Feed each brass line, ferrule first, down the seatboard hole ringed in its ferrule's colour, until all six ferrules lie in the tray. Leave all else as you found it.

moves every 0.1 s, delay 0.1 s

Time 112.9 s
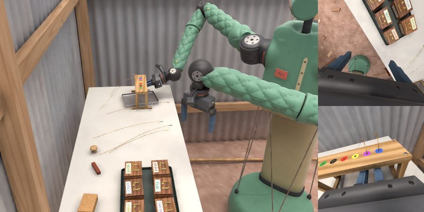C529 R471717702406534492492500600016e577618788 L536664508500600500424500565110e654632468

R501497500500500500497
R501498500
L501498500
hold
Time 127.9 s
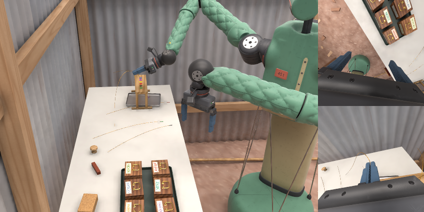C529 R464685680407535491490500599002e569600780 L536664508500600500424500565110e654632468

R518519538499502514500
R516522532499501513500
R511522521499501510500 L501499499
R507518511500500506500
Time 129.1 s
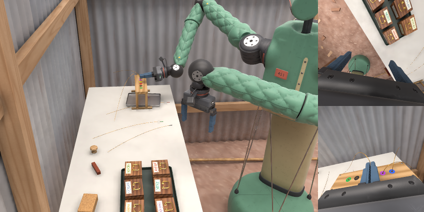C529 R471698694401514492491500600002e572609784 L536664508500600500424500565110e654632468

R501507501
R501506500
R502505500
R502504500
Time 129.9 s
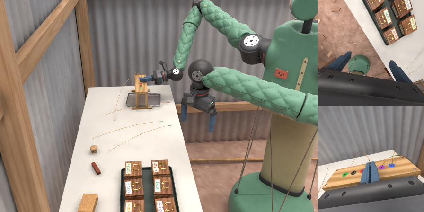C529 R471703695401514492491500600002e569611783 L536664508500600500424500565110e654632468

R501499500
hold
hold
R501499500500500500510
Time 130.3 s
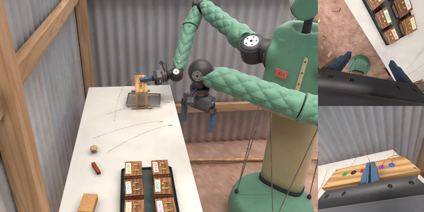C529 R471703695401514492492500600002e569611783 L536664508500600500424500565110e654632468

hold
hold
hold
R500497500
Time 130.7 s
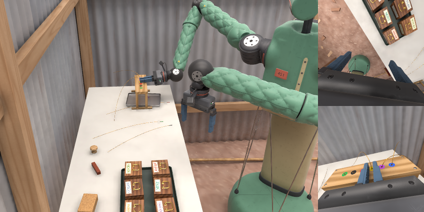C529 R471703694401514492492500600012e569611783 L536665508500600500424500565110e654632468

R492490500
R484484499
R482482499
R485484499
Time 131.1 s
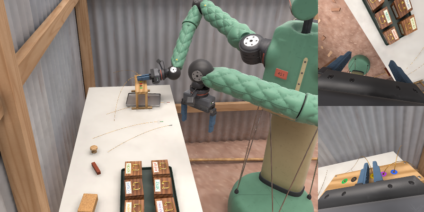C529 R465699694401514492492500600012e569611783 L536664508500600500424500565110e654632468

R492490499
R498495500
hold
R501498500500500500497
hold
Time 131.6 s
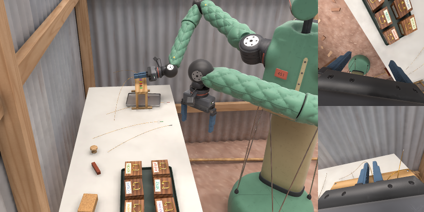C529 R463697694401514492492500600012e570610783 L536664508500600500424500565110e654632468

hold
R502498501500500501497
hold
R501498500500500500497
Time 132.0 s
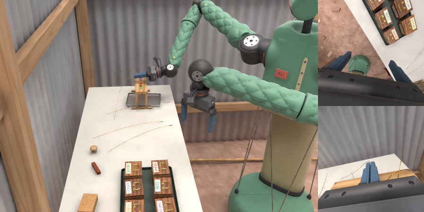C529 R463697694401514492492500600002e570611783 L536664508500600500424500565110e654632468

R501498500
hold
R503499500
R506505500
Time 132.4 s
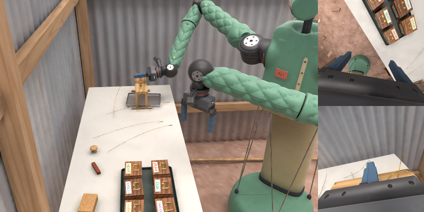C529 R463697694401514492492500600000e570611783 L536664508500600500424500565110e654632468

R510512501
R512514501
R511512501500500500512
R507506501
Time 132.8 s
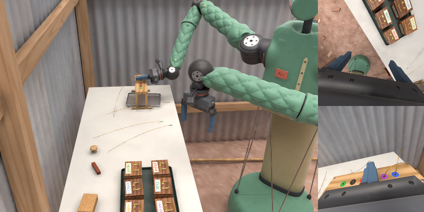C529 R466702694401514492492500600000e568612783 L536664508500600500424500565110e654632468

hold
hold
hold
hold
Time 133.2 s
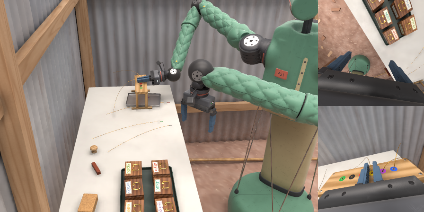C529 R467703694401514492491500600012e568612783 L536664508500600500424500565110e654632468

R501499500
hold
hold
R517497501500500500504
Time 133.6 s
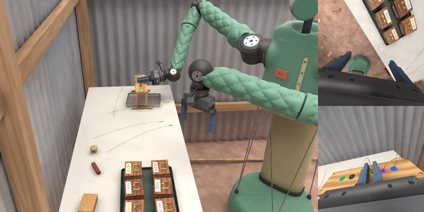C529 R467703694401514492491500600012e567612783 L536664508500600500424500565110e654632468

R533497502
R542497504
R541501504500500499500
R531511503500500495500
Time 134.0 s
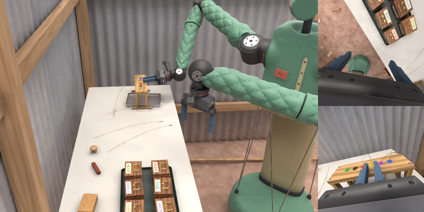C529 R481703695401514492491500600016e574608785 L536664508500600500424500565110e654632468

R516521502501500491500
R504528500501500488500
R494528499501500488500
R480518499501500492500
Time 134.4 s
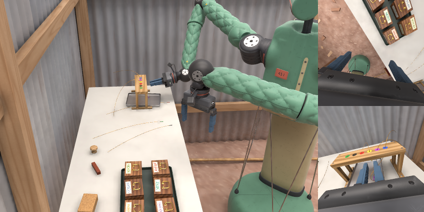C529 R486713696404528492491500600016e570608783 L536665508500600500424500565110e654632468

R470508498501500495500
R470500497
R476498497
R487497499
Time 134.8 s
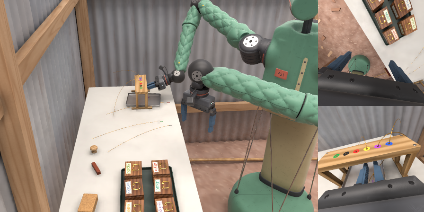C529 R474717695406534492491500600016e565611781 L536665508500600500424500565110e654632468

hold
L502498501
R502498500500500500497
hold
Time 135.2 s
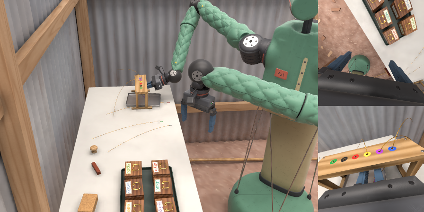C529 R472717695406534492492500600016e565611781 L536664508500600500424500565110e654632468

L501499500
R501499500500500501497
hold
R502498500500500500497
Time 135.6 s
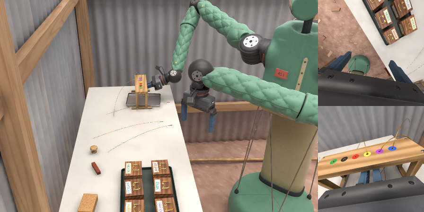C529 R472717694406534492491500600010e564611781 L536665508500600500424500565110e654632468

hold
R501498500500500500497
R501499500
R502504500500500497500
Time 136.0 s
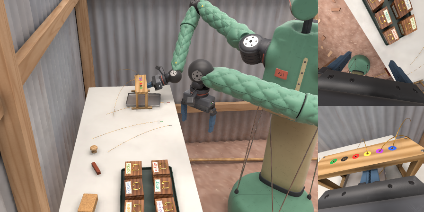C529 R472717694406534492492500600002e564611781 L536664508500600500424500565110e654632468

R503510501500500493500
R503516501501500490500
R504520500501500488507
R503520500501500488500
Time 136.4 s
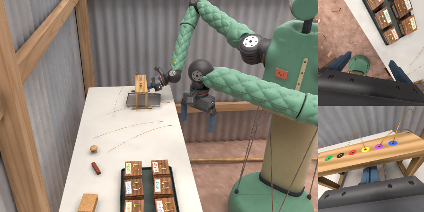C529 R472723695411544493492500600002e562610779 L536664508500600500424500565110e654632468

R503518500501500488500
R503514500501500491500
R503508500500500494510
R502503501500500497500
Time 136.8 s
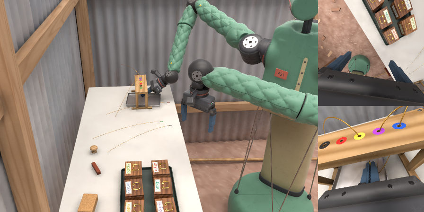C529 R473730694418557493491500600011e559608777 L536665508500600500424500565110e654632468

R501499501
R498490500500500505500
R495481500499500511500
R495475500499500514500
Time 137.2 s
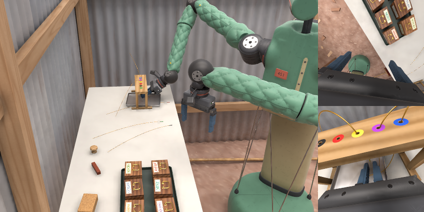C529 R472728695416554493491500600012e561609778 L536665508500600500424500565110e654632468

R497472500499500515500
R499475500499500514500
R501482499498500510500
R501490499499500506500
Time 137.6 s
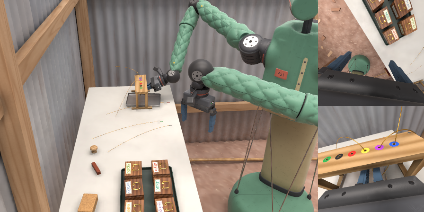C529 R471719695407537492492500600012e564611781 L536664508500600500424500565110e654632468

hold
hold
R501498501500500500497
hold
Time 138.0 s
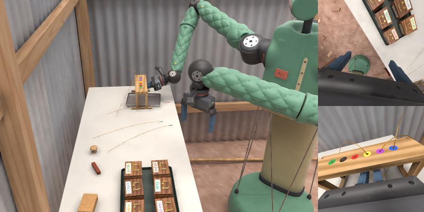C529 R471718694406534492492500600012e564611781 L536665508500600500424500565110e654632468

hold
R502498500500500500497
hold
R501498500500500500497
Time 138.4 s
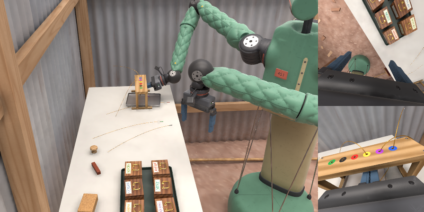C529 R471717695406534492492500600001e564611781 L536664508500600500424500565110e654632468

hold
hold
R502499500
R503504500500500497500
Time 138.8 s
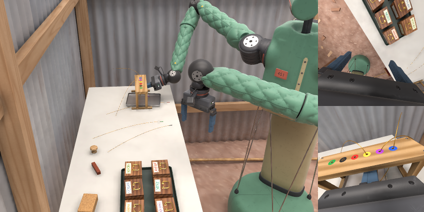C529 R471717695406534492492500600000e564611781 L536664508500600500424500565110e654632468

R504510500501500493500
R507514501501500490500
R510516501501500488500
R512515501501500488500
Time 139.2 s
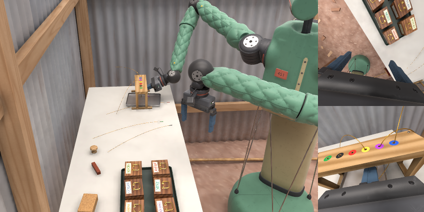C529 R472723695411544493492500600000e563609779 L536665508500600500424500565110e654632468

R512513501501500489500
R511510501501500491500
R508506501500500494500
R505503501500500497500
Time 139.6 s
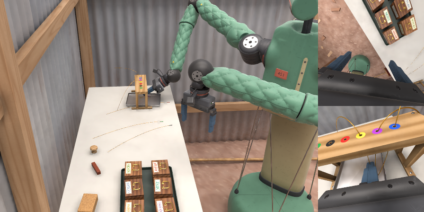C529 R477728695418557493492500600000e562606778 L536665508500600500424500565110e654632468

hold
hold
hold
hold
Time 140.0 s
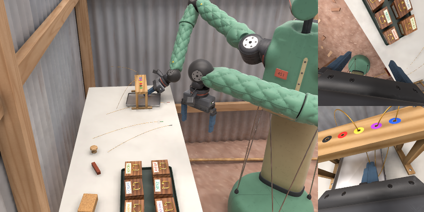C529 R477729695419558493492500600000e562606778 L536664508500600500424500565110e654632468

hold
hold
hold
hold
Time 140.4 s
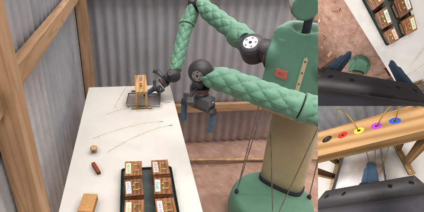C529 R477729695419558493492500600000e562606778 L536664508500600500424500565110e654632468

hold
hold
hold
R502498500500500500512
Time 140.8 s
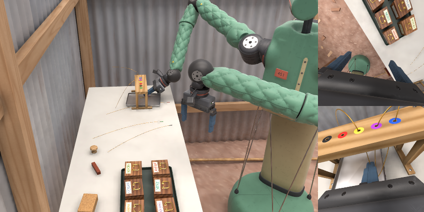C529 R477729695419558493492500600000e562606778 L536665508500600500424500565110e654632468

hold
hold
hold
R501497500
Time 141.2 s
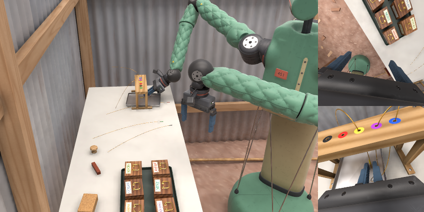C529 R477729695419559493492500600012e562606778 L536665508500600500424500565110e654632468

R506490500500500497500
R512482501501500494500
R517479501501500490500
R519482499501500487500
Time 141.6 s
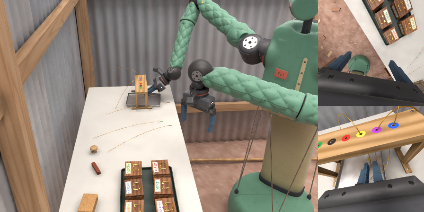C529 R480725695423564494492500600012e566598777 L536665508500600500424500565110e654632468

R518487497501500484500
R516491496502500483500
R513495494502500482500
R511498493501500482500
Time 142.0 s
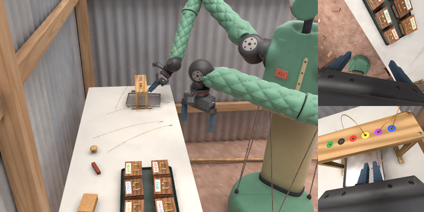C529 R487720694440580496492499600012e565581768 L536664508500600500424500565110e654632468

R508499493501500483500e473465458
R507499493501500485500e471467455
R506500493501500488500
R504499496500500491500
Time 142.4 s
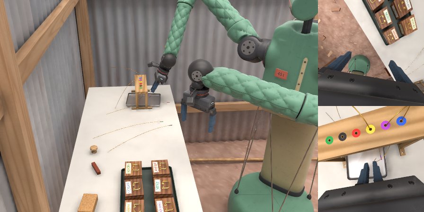C529 R490720691461592497492500600012e556567752 L536665508500600500424500565110e654632468

R503499498
hold
hold
hold
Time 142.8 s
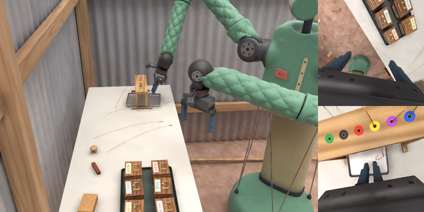C529 R491721690466594497492500600012e555564749 L536664508500600500424500565110e654632468

hold
hold
hold
R502498501
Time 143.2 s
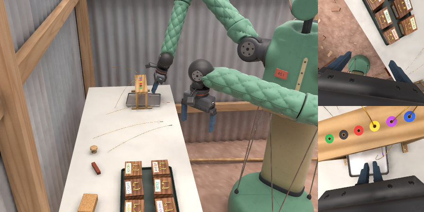C529 R491721689466594497492500600012e554565749 L536665508500600500424500564110e654632468

hold
hold
hold
R504506506500500500503
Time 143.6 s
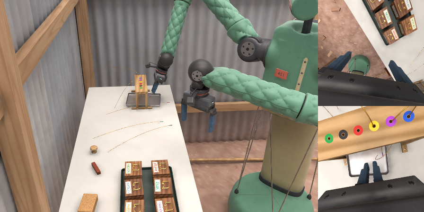C529 R491720690466594497492500600012e555564749 L536664508500600500424500565110e654632468

R507515512
R505520512
R502521509
R496516505501500500500
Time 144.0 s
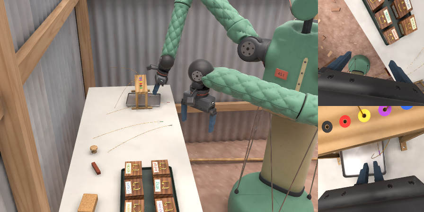C529 R492727694466594497492500600015e553572753 L536664508500600500424500565110e654632468

R492509501
R491503499
R492500499
R495498500
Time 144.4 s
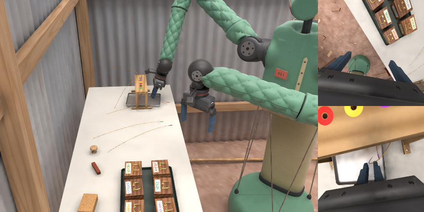C529 R489732694466594498492500600015e549574753 L536665508500600500424500565110e654632468

hold
hold
hold
R502499500500500498500
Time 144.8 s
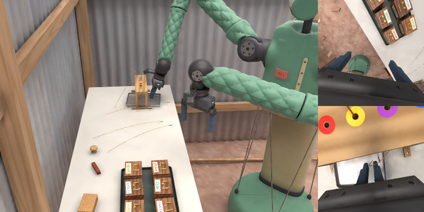C529 R488732694466594498492500600015e549574752 L536664508500600500424500565110e654632468

R503499500500500497500
R503499500500500497500
R502499500500500497500
hold
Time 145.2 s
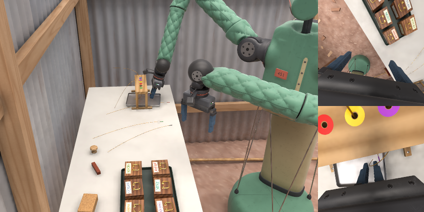C529 R488732694471596498492500600015e547572748 L536665508500600500424500565110e654632468

hold
hold
R502498500500500500495
hold
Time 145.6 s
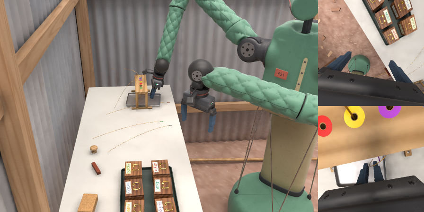C529 R488732694471596498492500600015e547571748 L536664508500600500424500565110e654632468

R502498500500500500495
R501499500500500501497
hold
R501499501500500500497
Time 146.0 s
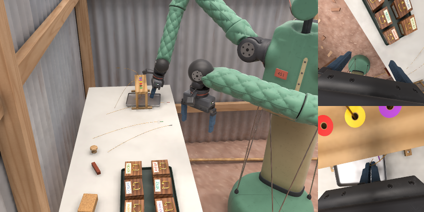C529 R488732694471596498492500600004e547572748 L536665508500600500424500565110e654632468

hold
hold
R502499501500500502500
R502498501500500506500
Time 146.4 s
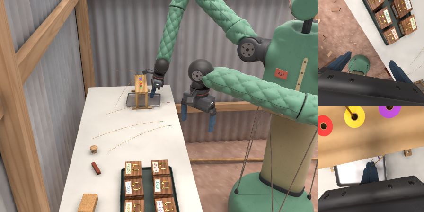C529 R488732694471596498492500600000e547572749 L536665508500600500424500565110e654632468

R502498501499500511500e508523525
R502498501499500515500e510527528
R502498501499500516500e508528525
R502498499499500517500e508531526
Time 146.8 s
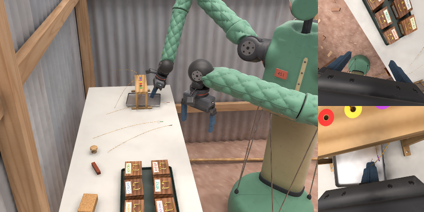C529 R488732695455589497492500600000e554581761 L536664508500600500424500565110e654632468

R502498499499500518500
R503498499498500518500
R503498500498500518500
R503498500498500518500
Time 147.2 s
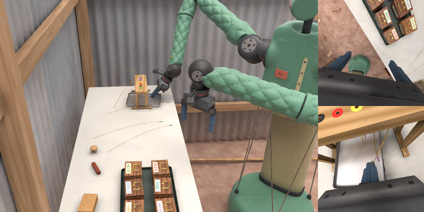C529 R489731694434575495492500600000e559594772 L536664508500600500424500565110e654632468

R502499500499500518500
R503499500499500517500
R503499500499500517500
R503499500499500516500
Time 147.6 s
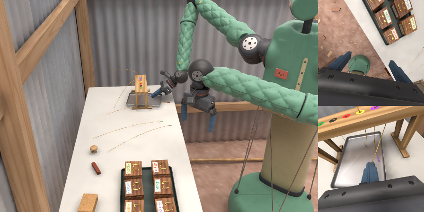C529 R489731694417555493492500600000e559605776 L536665508500600500424500565110e654632468

R503499500499500514500
R502499501499500510500
R502499501500500506500
hold
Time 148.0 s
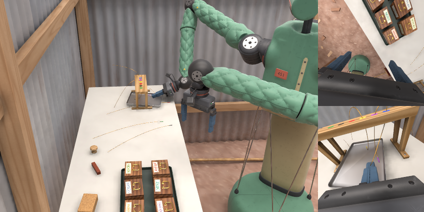C529 R490730694408538492492500600000e556611776 L536665508500600500424500565110e654632468

hold
R502499500500500500500
hold
hold
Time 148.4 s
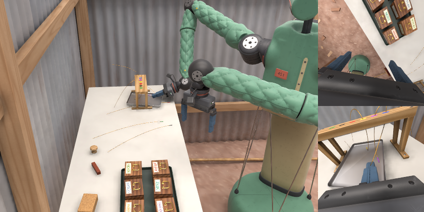C529 R490730694408537493492500600000e556611776 L536664508500600500424500565110e654632468

hold
hold
hold
hold
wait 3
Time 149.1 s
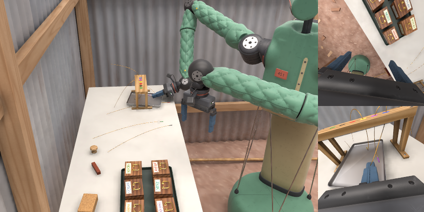C529 R490730694408537493492500600000e556611776 L536664508500600500424500565110e654632468

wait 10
R501499500500500500514
hold
hold
hold
